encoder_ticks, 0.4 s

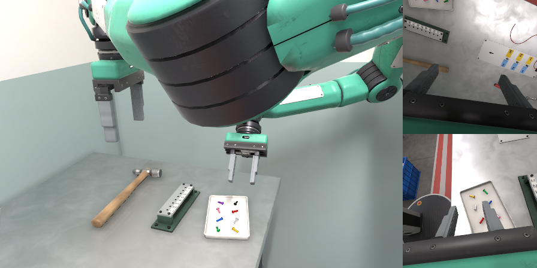R joints 1 34 -19 93 79 -68 102, 460 -211 111, 6 74 -67, 99 -10 -2, 45. L joints 65 8 -68 71 61 -98 56, 661 -7 321, 0 0 -100, 0 100 0, 110. Torso joints 892. Camera 406 511 505, 20 -92 -35, -98 -20 -3
2055,2430,1829,3111,2945,1269,3207,45,2790,2141,1275,2853,2737,936,2682,110,892

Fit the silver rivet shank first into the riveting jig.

1968,2360,1891,3086,2968,1413,3192,45,2790,2140,1275,2851,2737,937,2681,110,892
